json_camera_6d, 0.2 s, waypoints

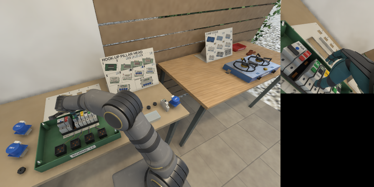R -369 114 683, 0 72 70, -44 -63 64, 59, tips 12 4 105, 18 75 106, 3 75 106. Base. Camera 662, 0 -71 -70
{"arm": {"position": [-0.369, 0.114, 0.683], "rotation": [-0.899, 0.305, -0.315, -0.439, -0.628, 0.642], "gripper": 0.059, "thumb": [0.012, 0.004, 0.105], "index": [0.018, 0.075, 0.106], "middle": [0.003, 0.075, 0.106]}, "base": [0.000, 0.000, 0.000]}

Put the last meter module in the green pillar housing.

{"arm": {"position": [-0.360, 0.104, 0.675], "rotation": [-0.899, 0.305, -0.315, -0.439, -0.628, 0.642], "gripper": 0.064, "thumb": [0.012, 0.001, 0.105], "index": [0.018, 0.078, 0.106], "middle": [0.003, 0.078, 0.106]}, "base": [0.000, 0.000, 0.000]}
